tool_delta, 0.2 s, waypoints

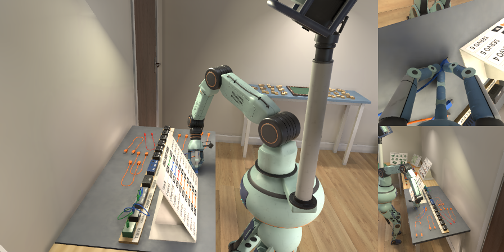R 71 824 1292, 4 84 -55, -84 -26 -47, 5, tips 0 -10 147, 11 7 147, -8 5 147. Base. Camera 843, 2 41 91, 100 -4 0

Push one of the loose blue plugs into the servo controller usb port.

R500501499500500500495t500507496i490494495m511494494 B500500500
